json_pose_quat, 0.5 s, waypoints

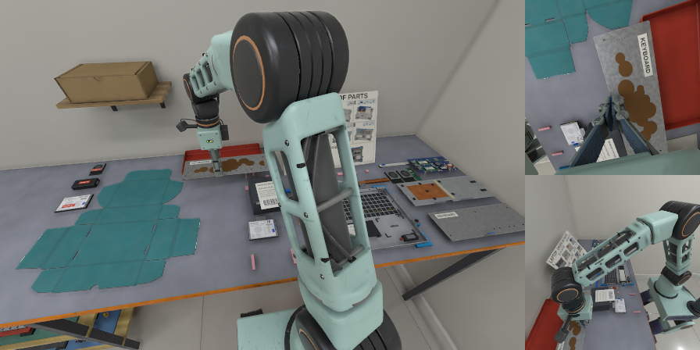R 516 202 925, 0 0 -100, 100 2 0, 1. Base. Camera 1 123 1384, 71 -10 -69, -14 -99 0
{"arm": {"position": [0.516, 0.202, 0.925], "rotation": [0.002, -0.700, -0.714, 0.001], "gripper": 0.001}, "base": [0.000, 0.000, 0.000]}

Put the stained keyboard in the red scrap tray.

{"arm": {"position": [0.629, 0.217, 0.905], "rotation": [-0.001, -0.707, -0.708, 0.000], "gripper": 0.000}}
